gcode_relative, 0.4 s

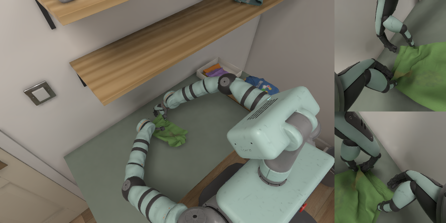R 657 -38 816, -8 2 -100, 96 27 -7, 50, tips 12 8 105, 18 69 107, 3 72 106. L 635 56 796, 1 -6 -100, -93 36 -3, 0, tips 14 -35 103, 17 -47 105, 3 -46 104. Base. Camera 61 306 1720, 52 -35 -78, -62 -78 -7

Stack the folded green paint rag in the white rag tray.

T1 G91 G1 X-14.5 Y0.1 Z1.4 A0.2 B1.6 C-2.8 S56.1
T1 M100 (index) -0.4 1.9 -1.3
T1 M100 (middle) 0.4 -0.6 -0.9
